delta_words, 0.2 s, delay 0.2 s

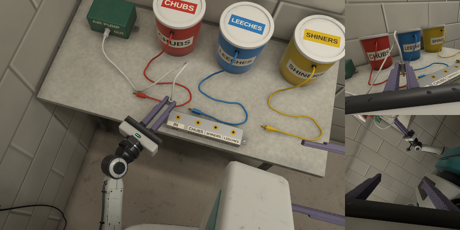R 277 708 127, -97 7 25, -20 39 -90, 128. L -6 961 398, 60 10 80, 80 0 -60, 16. Base. Camera 1065, 0 94 35, 100 0 0

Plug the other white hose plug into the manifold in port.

R right 0 L right 28 down 22 near 27 tipaway 6 cw 2 tipright 4 close 16 B500500500
